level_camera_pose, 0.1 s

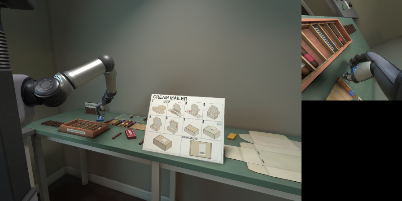R -356 330 1085, 2 100 8, -93 -1 37, 22, tips 13 22 105, 20 57 105, 5 56 105, -8 34 55. Base. Camera 411, 0 20 98, 100 -1 0
R411582521502600508407499537022t500500500i500500500m500500500r500500500 B500500500

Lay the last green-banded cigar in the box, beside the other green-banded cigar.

R425587523501600501407500537022t499500500
